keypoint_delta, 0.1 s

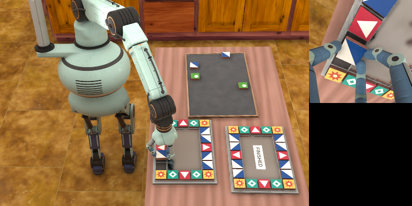R -7 1302 1082, 2 100 0, 100 -2 -1, 32, tips 0 -44 146, 12 8 145, -12 8 145. Base. Camera 2104, -3 69 72, 100 4 0

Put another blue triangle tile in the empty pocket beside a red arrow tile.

R500505501516500500485500500t500509498i498494498m501496499
